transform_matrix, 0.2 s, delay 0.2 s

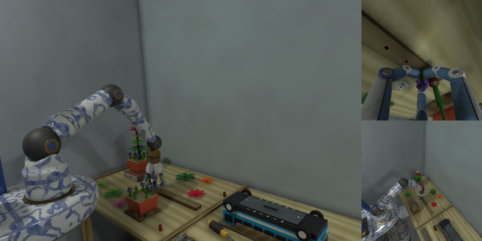R 585 112 24, 5 17 -98, -26 95 15, 8, tips 0 -12 133, 10 6 134, -10 6 134. Base. Camera -190 -902 599, 69 70 -18, 70 -71 -6
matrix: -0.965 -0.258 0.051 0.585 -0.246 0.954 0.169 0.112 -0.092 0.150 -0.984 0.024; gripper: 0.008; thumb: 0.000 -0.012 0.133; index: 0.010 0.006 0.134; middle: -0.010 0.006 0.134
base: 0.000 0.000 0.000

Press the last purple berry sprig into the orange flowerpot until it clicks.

matrix: -0.965 -0.258 0.051 0.585 -0.246 0.954 0.169 0.112 -0.092 0.151 -0.984 0.026; gripper: 0.000; thumb: 0.000 -0.010 0.130; index: 0.004 0.002 0.128; middle: -0.002 0.001 0.127
